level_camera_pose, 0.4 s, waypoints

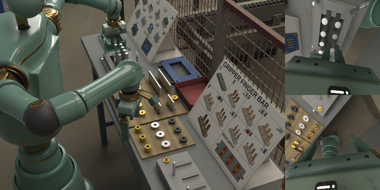R -56 822 907, -1 100 0, -26 -1 -97, 110. L -155 929 1612, 1 100 -1, -94 1 -33, 15. Base. Camera 1041, -1 61 79, 100 2 0
R486705477499600500474499403110 L461732653501600499406501467015 B500500500

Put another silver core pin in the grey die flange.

L461735653501600499406501467000
